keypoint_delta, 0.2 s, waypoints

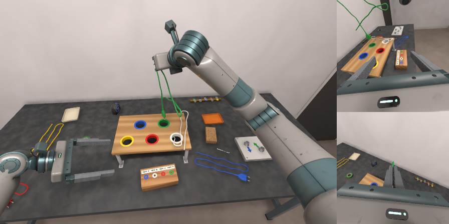R -30 290 585, -34 55 76, 91 0 41, 4. L -226 514 302, 85 41 33, 36 0 -93, 128. Base. Head -3 43. Camera 759, 0 68 73, 100 0 0

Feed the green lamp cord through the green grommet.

R500500500504500502496500498 L500500500 B500500500
